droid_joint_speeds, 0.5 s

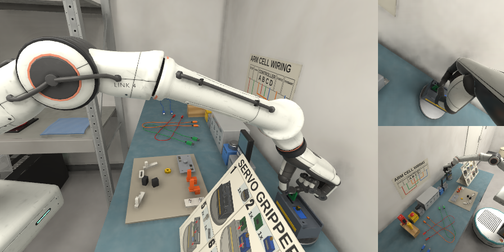R joints -17 57 53 -16 39 0, 875 253 100, 0 0 -100, 98 19 0, 0, tips 25 56 154, 27 77 156, 9 64 89, -15 60 80, -31 59 73. Torso joints 573. Base. Camera 581 -190 518, -7 90 -44, 100 9 4

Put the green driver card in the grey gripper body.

[-0.03, -0.05, 0.14, -0.18, -0.15, 0.36, 1.00, 0.000, 0.000, 0.000, 0.000, 0.000, 0.000, 0.000, 0.000, 0.000, 0.000, 0.000, 0.000, 0.000, 0.000, 0.000, 0.000, 0.000, 0.000, 0.000]
